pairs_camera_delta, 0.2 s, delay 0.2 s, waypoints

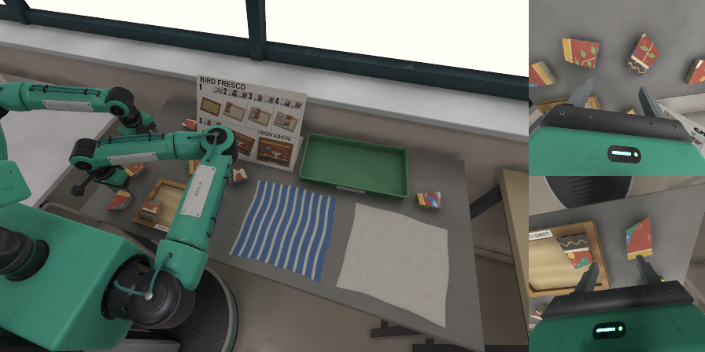R -487 54 889, 6 55 83, -95 -21 21, 69. L -444 -121 977, 5 54 84, 63 -67 39, 84. Base. Camera 838, -4 -55 -84

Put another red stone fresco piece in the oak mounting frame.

R: position x=-51 y=+8 z=+6 rotation rx=+0.2 ry=-0.2 rz=-0.2 | L: position x=-8 y=-41 z=+24 rotation rx=-0.3 ry=-7.9 rz=-11.2 grip=+3 | base forward=+0 left=+0 turn_left=+0.0
